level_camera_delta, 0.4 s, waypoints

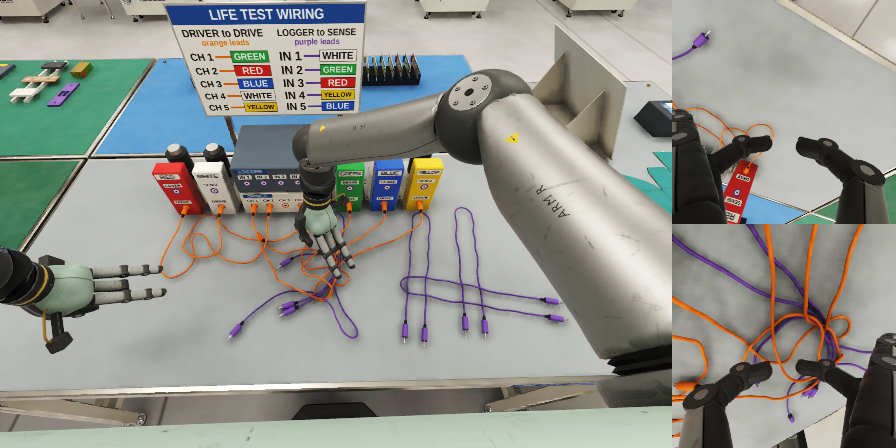R -53 644 400, -7 97 -23, 71 -11 -69, 23, tips 0 -21 129, 23 101 131, 0 20 131, -23 101 131. L -427 539 219, 2 97 22, -92 10 -37, 24, tips 0 22 129, 23 -100 131, 0 -20 130, -23 -103 129. Base. Head -2 53. Camera 693, 0 80 60, 100 0 0

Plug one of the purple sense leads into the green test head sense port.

R495500500500500499501t500500500i500502499m500500500r500502498 L494503499500500499501t500500500i500498498m500500500r500501501 B496560500
